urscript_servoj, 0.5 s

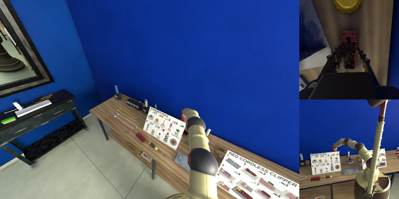R joints 23 64 20 41 0 55 -59, 759 -312 27, -1 1 -100, 58 -82 -1, 49. Torso joints 306. Base. Camera 69 173 1014, 80 -13 -59, -16 -99 0
servoj([0.4064, 1.1240, 0.3493, 0.7115, 0.0029, 0.9638, -1.0215])
rq_move(160)
set_torso([0.306])
set_base([0.000, 0.000, 0.0000])

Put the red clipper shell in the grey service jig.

servoj([0.4699, 1.0605, 0.2930, 0.7092, 0.0016, 1.0812, -1.1051])
rq_move(177)
